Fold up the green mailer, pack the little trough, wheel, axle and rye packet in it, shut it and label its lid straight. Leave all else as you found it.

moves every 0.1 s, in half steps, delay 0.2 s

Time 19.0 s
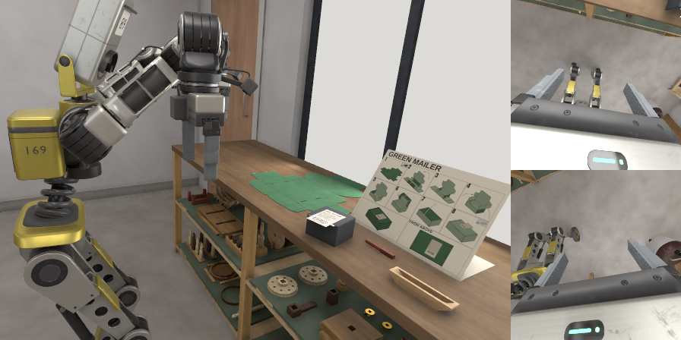C518 R483549389500600500546500411110e462501458 L474549538502600491549492413110e408506571

L506498421452478503500e502518518
L506488412444474507500e505524521
L507472409438470511500
L507456409431464519500
L507436413424460527500
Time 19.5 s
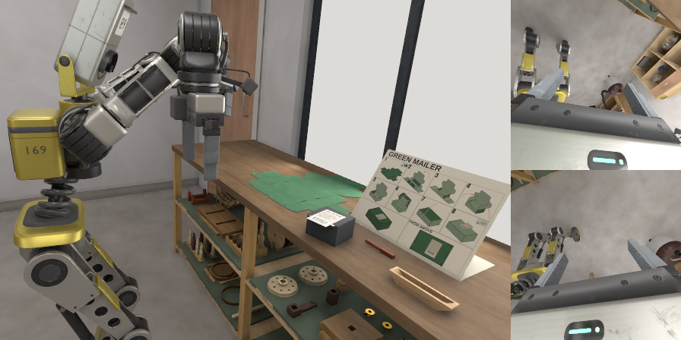C518 R483549389500600500546500411110e462501458 L476547515505584446567457440110e409513577

L509420424418458535500
L513402443412456546500
L522390465410456558500e494544534
L531384492405458569500e492544531
L539388521402460578500
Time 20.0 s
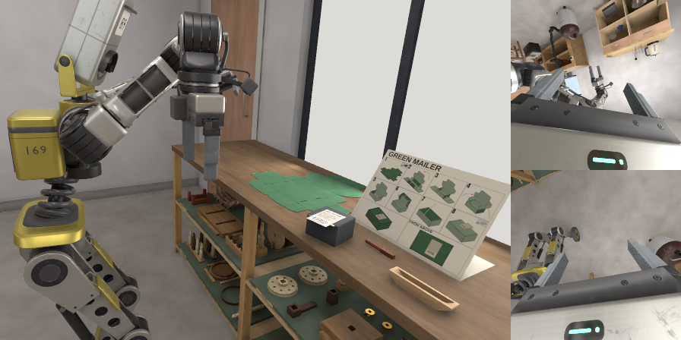C518 R483549389500600500546500411110e462501458 L479527498514534407592462500110e410522584

L549400551401464586500
L556418577400470595500
L561448598398476600500
L563484610399480603500
L562524613402484606500
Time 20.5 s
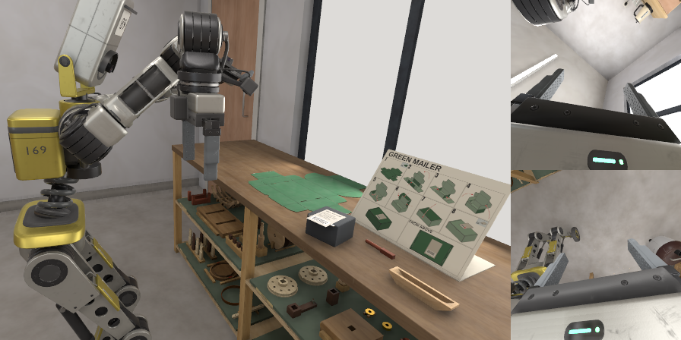C518 R483549389500600500546500411110e462501458 L491502510546472416580555526110e407534592

L554562606406486606500
L541596595411486605500
L527626581415484605500e473542520
L508648569424480604500e469530520
L489666558432476600500e464522521
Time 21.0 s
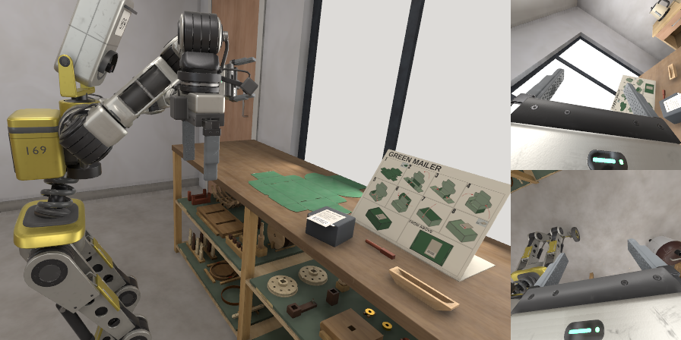C518 R483549389500600500546500411110e462501458 L504516537586481452496590457110e400548599

L468674550440470597500e468520516
L446674546447464593500e469516514
L426668543457460591500e466508515
L412662539465458587500e466506515
L400644537471454581500
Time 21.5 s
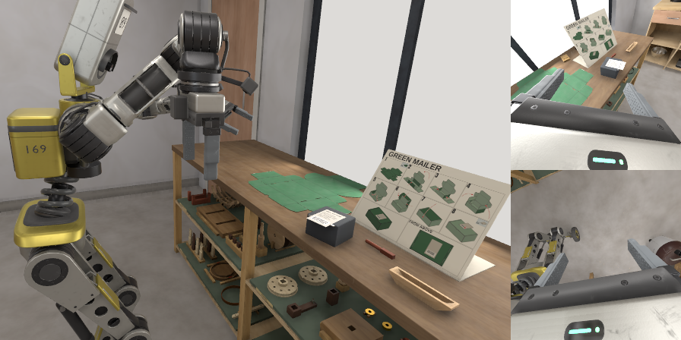C518 R483549389500600500546500411110e462501458 L496561552587541472460524411110e391555605

L390628535478452575500
L387610534484454569500
L385592531491456563500
L389574528496460556500
L396560525498462551500
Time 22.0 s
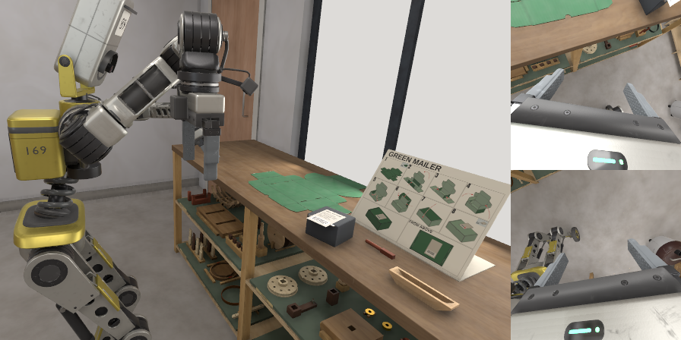C518 R483549389500600500546500411110e462501458 L468597561549586487500485401110e382558608

L404548521500466545500
L416534517503472537500
L430524514506476530500
L444516513505482526500
L458512510504486519500
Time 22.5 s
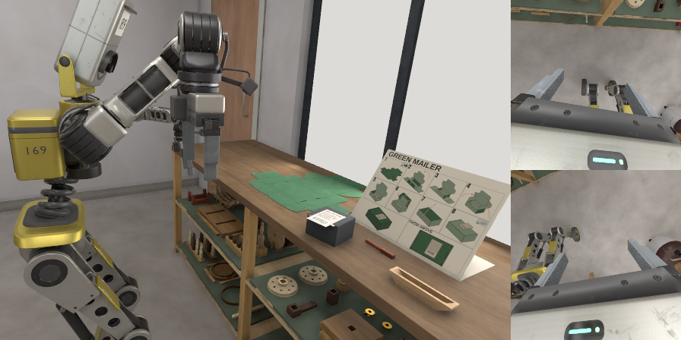C518 R483549389500600500546500411110e462501458 L442610567513599497537492407110e375559609

L472508506504492512500
L486504503502496507500
hold
hold
hold
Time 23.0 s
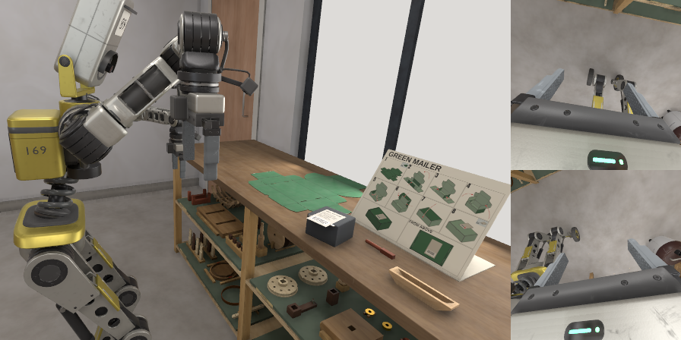C518 R483549389500600500546500411110e462501458 L433613569500600500546500411110e374559610

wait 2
R503500499498498499500
R505502498494494498500
R506504496493492497500e506510513
R508504495489490496500
R511504493487488495500e506514519
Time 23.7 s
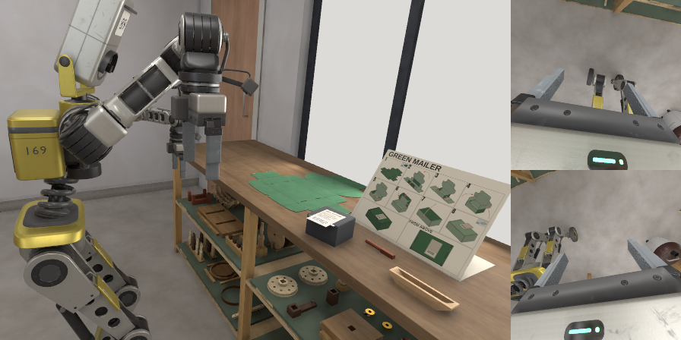C518 R484550389501600497549497413110e462502459 L433613569500600500546500411110e374559610

R511504493485486494500e507518522
R512504492483484494500e506520524
R514502490479482494500e506524528
R515502489476480495500e508528531
R517502489474478496500e507532533
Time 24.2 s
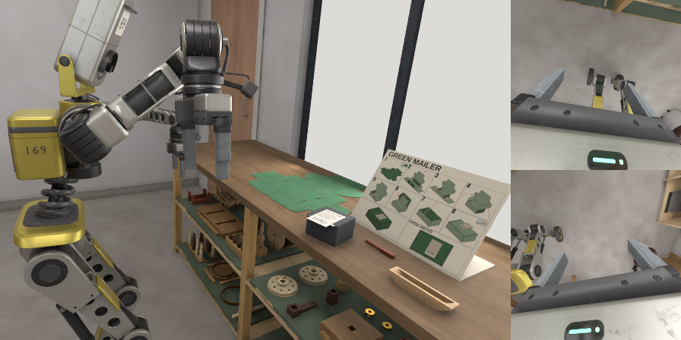C518 R486551387507598484559483421110e464506464 L433613569500600500546500411110e374559610

R518500487469476497500e504534534
R518496487467474496500e503538537
R518492487465472497500e503542537
R518490487460472500500e502546539
R518486487456470503500e499550542
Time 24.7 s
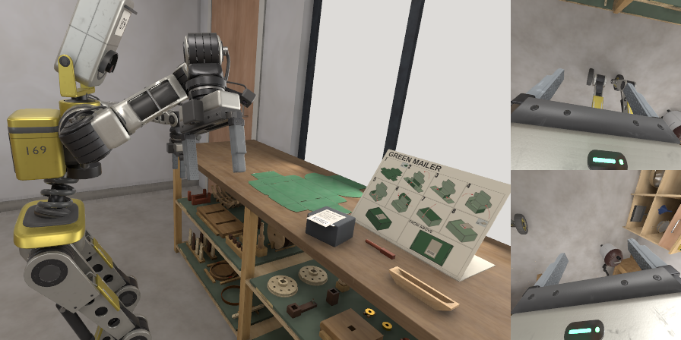C518 R491550384517590461573461444110e465515473 L433613569500600500546500411110e374559610

R514480490454470504500e495552541
R512476492450470507500e493558542
R507472492447472510500e491562540
R501470487443476515500e491564535
R491466479438482523500e493568529
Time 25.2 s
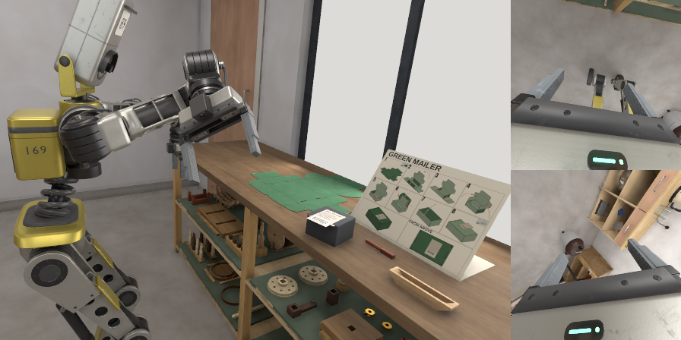C518 R495545381530568433585449486110e464528484 L433613569500600500546500411110e374559610

R478462468431490534500
R466456459430498544500
R458450454429508552500
R452442456429516558500e516572485
R453432465426520564500e516566476
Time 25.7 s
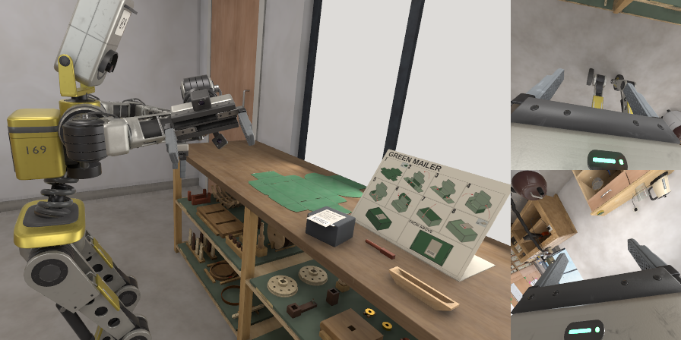C518 R490535373524526407596481520110e464547490 L433613569500600500546500411110e374559610

R454424480427526569500e515572472
R460418498426532570500e513578466
R472416517423536573500e509580465
R483414539421538573500e504580456 L500498500
R493418557419542572500e500582455
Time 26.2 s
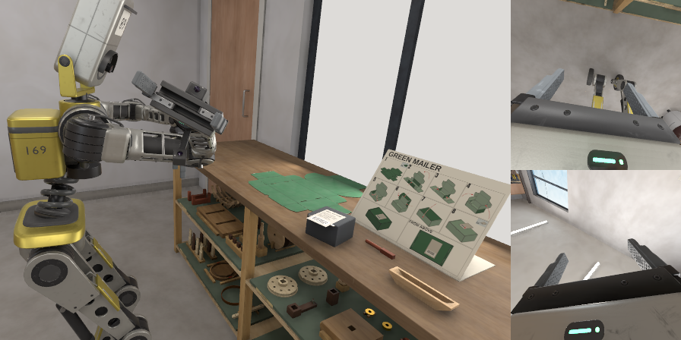C518 R478515368504466406588546487110e468566484 L433613569500600500546500411110e374559610

R505426577417546567500e495582445
R520436593411544558500e494586431
R531448604405532547500e493588405
R537464606407510535500e491584383
R541480601417486528500e486572368
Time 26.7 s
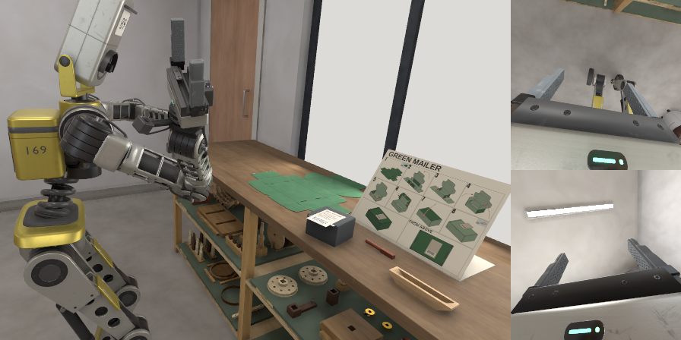C518 R479495388513412455535547419110e467587470 L433613569500600500546500411110e374559610

R544498598425472529500e480556362
R546516599429468535500e472540359
R545536601431468542500e466524359
R546554599432466549500e461508361
R544574598434464556500e459492365
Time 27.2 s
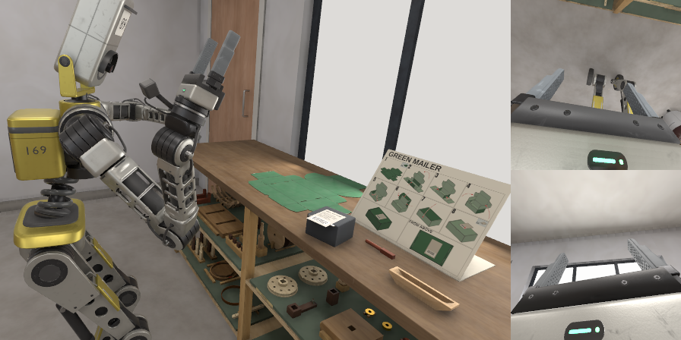C518 R491494416540413529545491411110e463605437 L433612569500600500546500411110e374559610

R543590602439458565500e459476371
R539606605446450576500e464460380
R532624606453446589500e470446392
R520638606460446600500e482438412
R505628600467458592500e500444444
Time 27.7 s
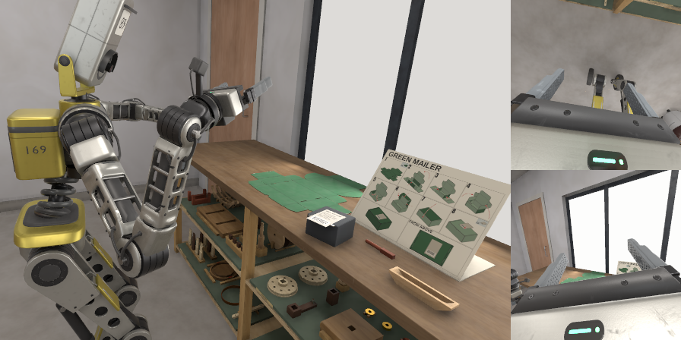C518 R502518443549475583584487447110e452601402 L433613569500600500546500411110e374559610

R493600591473472571500e518462481
R486572587479480550500e529476507
R481556583479484537500e536482518
R476552579480486531500e536484522
R474552574479488528500e535484522
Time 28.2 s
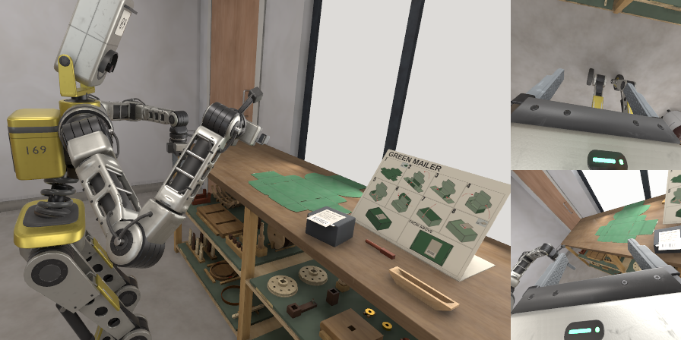C518 R501546469519525595589537472110e453590391 L433612569500600500546500411110e374559610

R472552568476490525500e533482521
R468552561474494522500e530480522
R469552554474496522500e528480521
R470554546473496522500e529478520
R471556538472498517500e526478516
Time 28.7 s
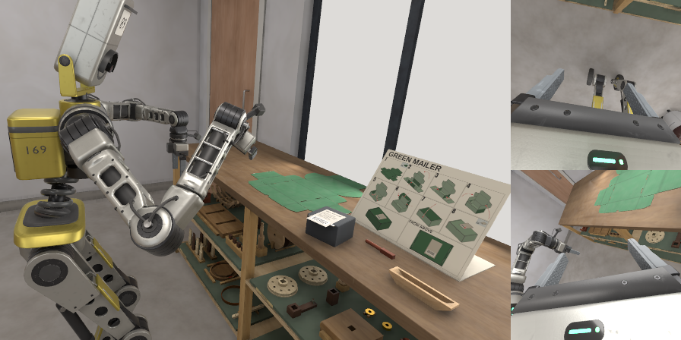C518 R493561488502549587580551469110e462585396 L433612569500600500546500411110e374559610

R472556530471500515500e522480515
R470554523471500515500e521478517
R472554517470502512500e520476514
R477554510470504510500e518476513
R479552505471506508500e517476513
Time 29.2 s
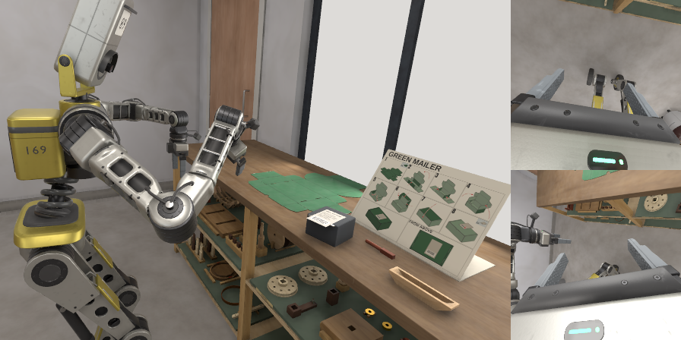C518 R485577496491570570572553456110e469579401 L433612569500600500546500411110e374559610

R483550500471506508500e515476510
R485548494472506506500e514476509
R486546491473508505500e512476507
R488542487473510503500e512478509
R491540484476510502500e510476508
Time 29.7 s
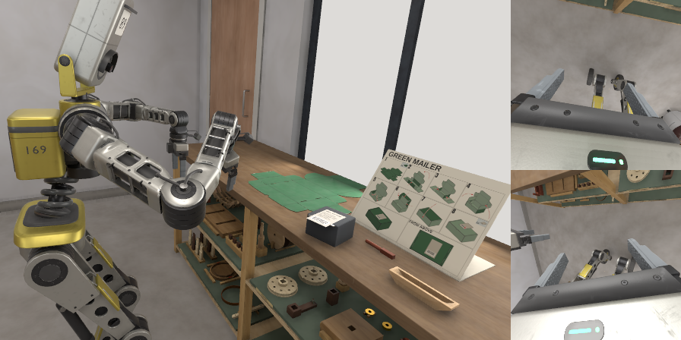C518 R480592496489587547565542436110e474571405 L433613569500600500546500411110e374559610

R494538483477508500500e509478505
R496536481477508500500e509480505
R496532481478510500500e508482507
R498530478479510499500e507480505
R498526476482508497500e505482504
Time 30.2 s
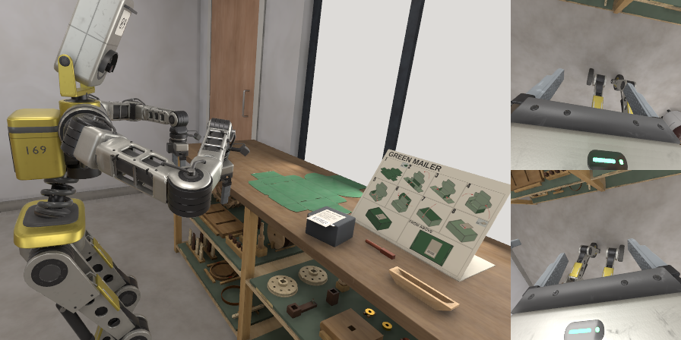C518 R478601492492595529559528424110e476567406 L433612569500600500546500411110e374559610

R500524477482508497500e504488501
R501522479484508498500e504486501
R501520479486508497500e503484503
R503516480486508497500e503488503
R503514482488508498500e503488503
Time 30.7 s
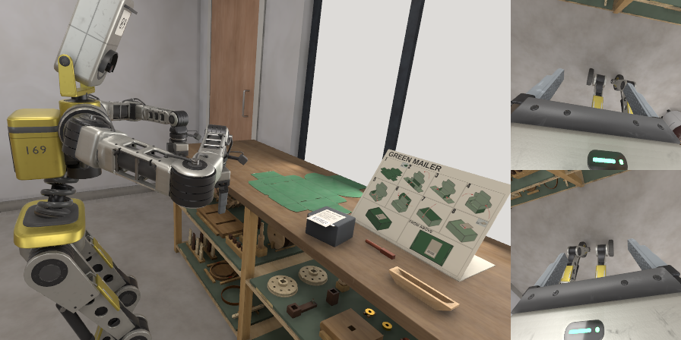C518 R478608486496599514553514416110e477563407 L433612569500600500546500411110e374559610

R502512484490506498500e502490505
R501510485491506496500e502492501
R501508487493504497500e501494503
R502508490494504498500e501492503
R502506490494502500500
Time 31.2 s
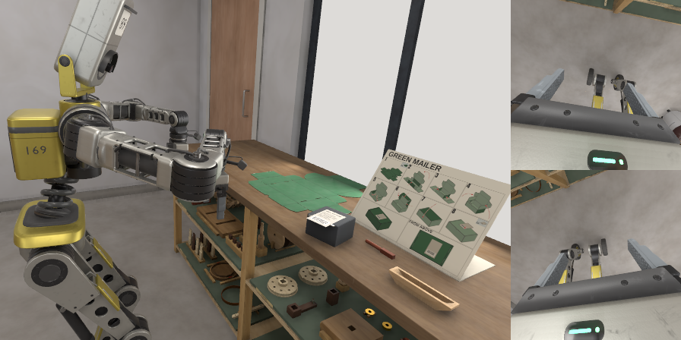C518 R479611482499600504547503412110e478560407 L433612569500600500546500411110e374559610

R503504493496502499500
hold
hold
hold
B500500503
B500500512
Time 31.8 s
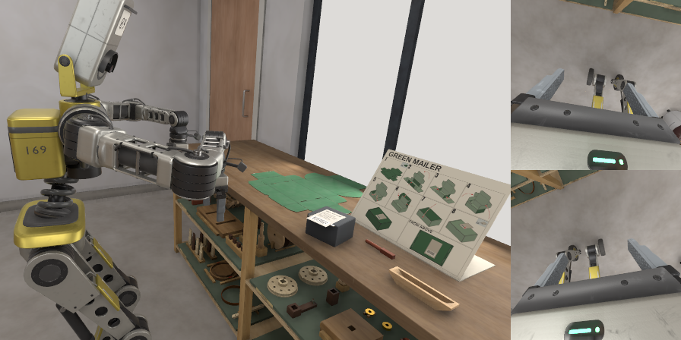C518 R479613480500600500546500411110e478559407 L433613569500600500546500411110e374559610

B500500525
R499500502 B500500539
L497500501 B500500552
R499500502 B500500562
B500500568
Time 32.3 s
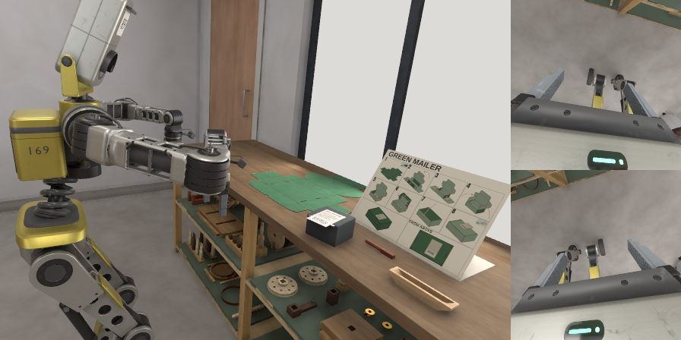C518 R479613489500600500554500416110e483559415 L425612574500600500553500415110e365559609

B500500572
B500500574
B500500572
B500500567
L500500500 B500500559
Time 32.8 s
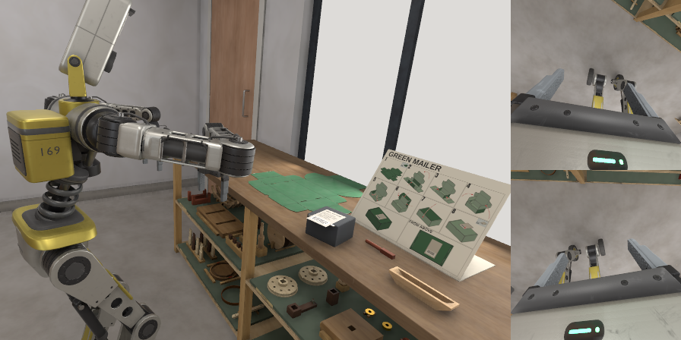C518 R472613519500600500576500434110e498559452 L396612584500600500575500434110e326559600

B500500549
B500500537
B500500524
R501500498 L502500501
hold
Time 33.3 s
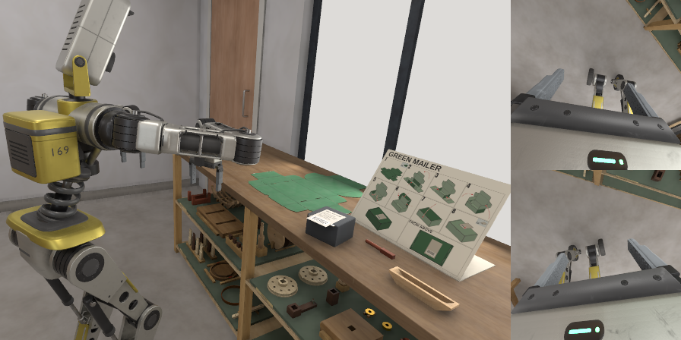C518 R464613535500600500585500448110e501559473 L379613587500600500585500448110e307559591

L503500499
hold
hold
hold
B503500498
B510500492
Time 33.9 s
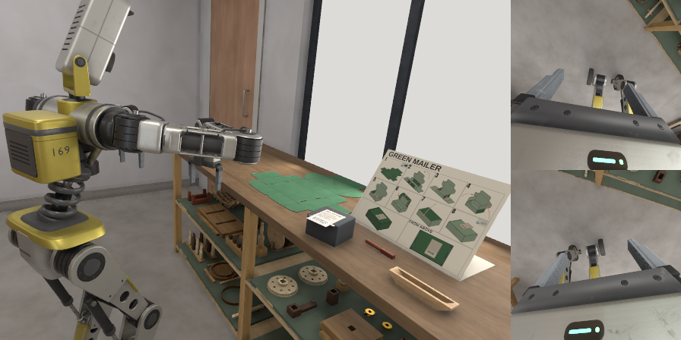C518 R464613535500600500586500448110e501559473 L379613587500600500585500448110e307559591

B521500483
B532499474
B543498466
B551498459
L504500501 B558498453
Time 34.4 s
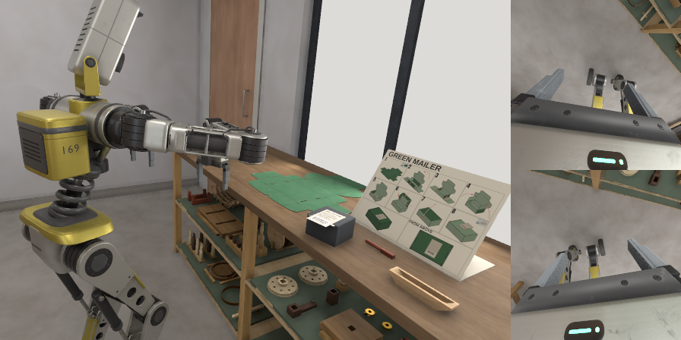C518 R473612538500600501582500443110e505559474 L391612595500600500582500443110e316559601

R503500499 B563497449
B566497447
B566497446
B565497446
R498500499 B563497448
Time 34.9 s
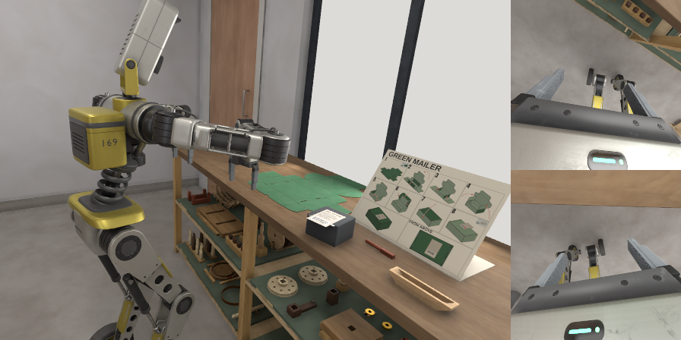C518 R502612545500600500570500429110e520559476 L432612616500600500570500429110e358559634

B559497453
B552497458
L498500499 B543498464
B534499472
B524500481
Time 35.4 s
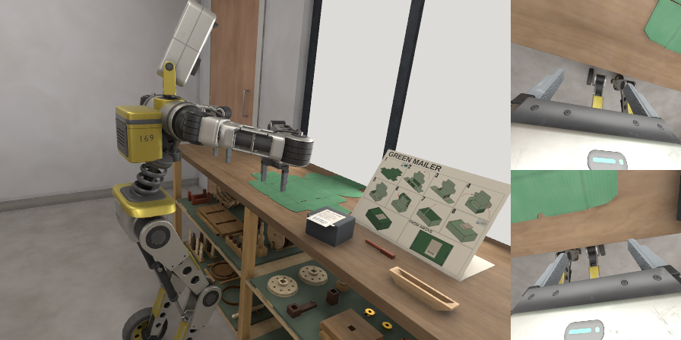C518 R530613547500600500557500418110e536559475 L474613629500600500556500417110e406559661

R499500502 B512500490
hold
L496498499
hold
hold
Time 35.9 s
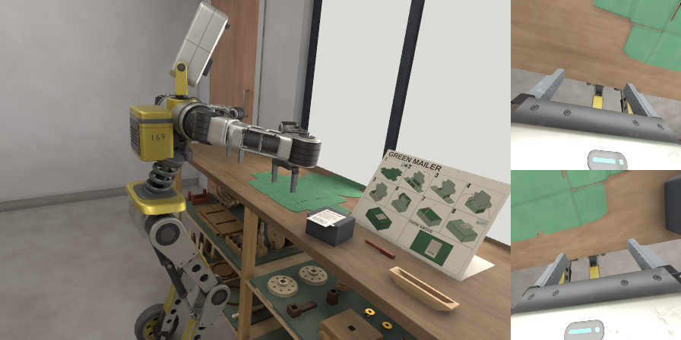C518 R537613546500600500552500415110e542559474 L485612631500600500552500415110e423559668

hold
hold
R521522512502500501493 L537522486498500499493
R544542525503500503487 L576544473497500497487
R555554530505500504500 L594554467495500496500
R553552531506500502493 L591550468495500496493
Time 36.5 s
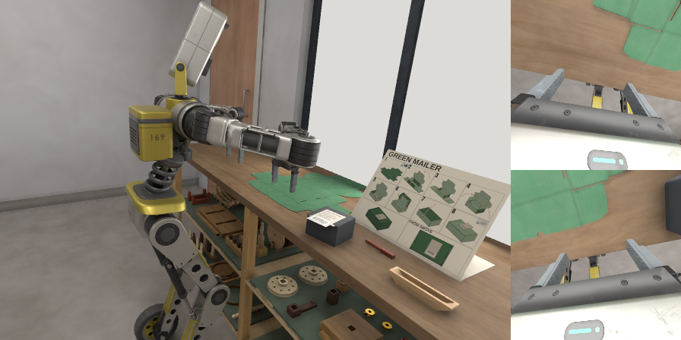C518 R540616548500600501552501415097e542561476 L490616630501600499552499415097e430562666

R551550530506500502500 L589550468495500496500
R550546527505500504500 L584548470495500496500
R532530517504500501500 L554530482
L520510493
hold
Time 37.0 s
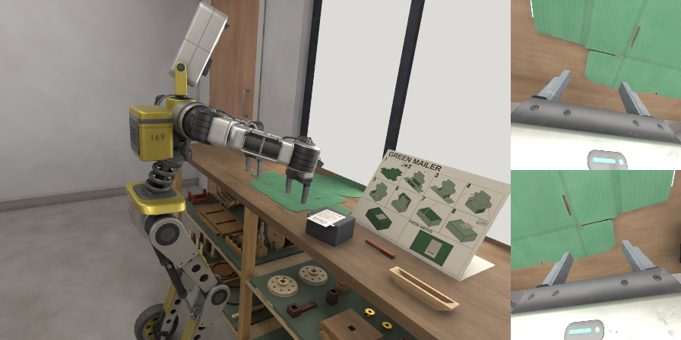C518 R553628555496600505552506415090e543566482 L512628622503600495552494415090e447568659

hold
R498530499 L501530496
R495554502 L503554493e505520491
R493542506 L507544488e508516490
R494514511 L507514488e509504493
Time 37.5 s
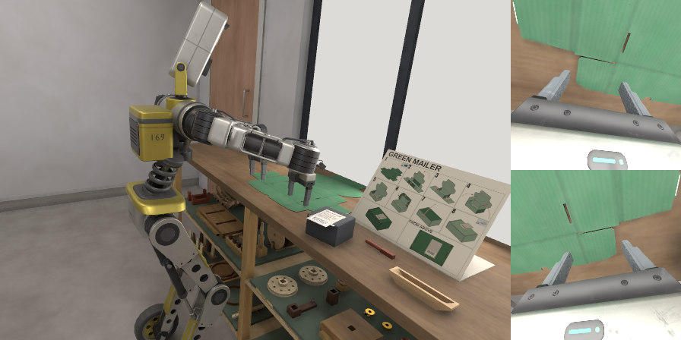C518 R554631556497600506552507415090e543567483 L514631621504600494552493415090e449570657

R493502508 L504502489
R494502504 L500502496
R479502505 L486502497
R462500505 L467502498
R440500507 L442502500
